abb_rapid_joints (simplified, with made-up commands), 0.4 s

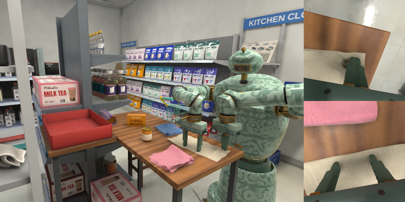R joints 117 2 -90 67 -122 112 20, 612 26 14, 0 0 -100, 15 -99 0, 62. L joints 136 32 -110 114 133 -91 103, 509 120 18, 0 1 -100, 0 100 1, 0. Torso joints 107. Base. Camera 1204 544 374, -57 -80 -20, -82 58 2
T_ROB_R: MoveAbsJ [117.2,2.1,-90.2,67.5,-122.1,112.3,20.4], v10, fine, tool0;
T_ROB_R: g_MoveTo 62.1;
T_ROB_L: MoveAbsJ [136.4,32.2,-110.2,113.6,133.5,-91.4,103.0], v10, fine, tool0;
T_ROB_L: g_MoveTo 0.0;
Set_torso [107.1];
Set_base [0.0,0.0,0.0];

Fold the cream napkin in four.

T_ROB_R: MoveAbsJ [117.1,2.0,-90.3,67.4,-122.1,112.2,20.4], v10, fine, tool0;
T_ROB_L: MoveAbsJ [135.8,32.2,-110.3,113.6,132.7,-91.0,102.9], v20, fine, tool0;
T_ROB_L: g_MoveTo 0.2;
Set_base [0.0,0.2,0.0];
